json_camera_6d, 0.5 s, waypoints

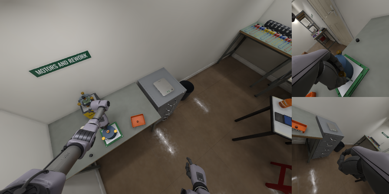R 261 452 631, 0 50 86, 31 -82 48, 0, tips 32 78 94, 26 110 121, 5 41 64, -11 37 59, -27 36 54. L -363 250 911, 1 49 87, -26 -84 48, 16, tips 16 -31 124, 22 -62 125, 5 -63 125, -12 -43 55, -28 -40 51. Base. Camera 1018, 0 -50 -87
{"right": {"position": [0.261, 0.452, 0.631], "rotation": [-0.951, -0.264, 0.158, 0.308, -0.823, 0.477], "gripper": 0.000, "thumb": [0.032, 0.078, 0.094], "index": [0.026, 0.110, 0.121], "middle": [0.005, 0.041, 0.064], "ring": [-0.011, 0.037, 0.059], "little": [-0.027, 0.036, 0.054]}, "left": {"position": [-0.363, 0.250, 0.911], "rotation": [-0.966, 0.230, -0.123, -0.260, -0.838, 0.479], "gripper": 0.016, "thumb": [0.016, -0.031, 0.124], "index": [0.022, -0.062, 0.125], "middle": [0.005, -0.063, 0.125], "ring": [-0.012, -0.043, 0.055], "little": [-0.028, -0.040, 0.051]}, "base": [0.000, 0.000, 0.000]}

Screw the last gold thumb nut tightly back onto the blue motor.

{"right": {"position": [0.261, 0.451, 0.632], "rotation": [-0.951, -0.264, 0.158, 0.308, -0.823, 0.477], "gripper": 0.000, "thumb": [0.032, 0.078, 0.094], "index": [0.027, 0.110, 0.121], "middle": [0.005, 0.040, 0.064], "ring": [-0.011, 0.038, 0.058], "little": [-0.027, 0.036, 0.054]}, "left": {"position": [-0.362, 0.249, 0.910], "rotation": [-0.965, 0.229, -0.125, -0.261, -0.838, 0.480], "gripper": 0.018, "thumb": [0.016, -0.030, 0.124], "index": [0.022, -0.063, 0.125], "middle": [0.005, -0.064, 0.125], "ring": [-0.012, -0.042, 0.056], "little": [-0.028, -0.040, 0.051]}, "base": [0.000, 0.000, 0.000]}
